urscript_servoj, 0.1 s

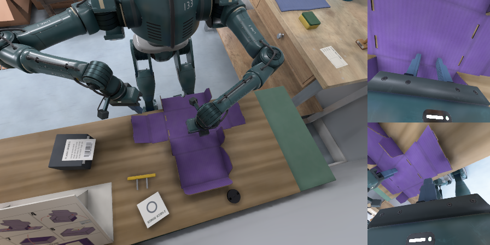R joints 94 67 -87 128 99 -72 -95, 372 -180 878, 12 36 -93, -39 -84 -38, 0. L joints 86 17 -92 82 93 -89 -116, 469 39 788, -13 0 -99, 2 100 0, 39. Torso joints 265. Base. Camera 684 -130 1463, -35 17 -92, 25 97 8
servoj([1.6326, 1.1747, -1.5270, 2.2422, 1.7275, -1.2554, -1.6568]) # right
rq_move(255) # right
servoj([1.4928, 0.2960, -1.6071, 1.4240, 1.6187, -1.5601, -2.0304]) # left
rq_move(165) # left
set_torso([0.265])
set_base([0.000, 0.000, 0.0000])

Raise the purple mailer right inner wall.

servoj([1.5819, 1.2434, -1.5492, 2.0556, 1.8594, -1.2443, -2.2059]) # right
servoj([1.4804, 0.2900, -1.6160, 1.4138, 1.6164, -1.5546, -2.0368]) # left
rq_move(162) # left
set_torso([0.264])
set_base([0.000, 0.000, 0.0003])
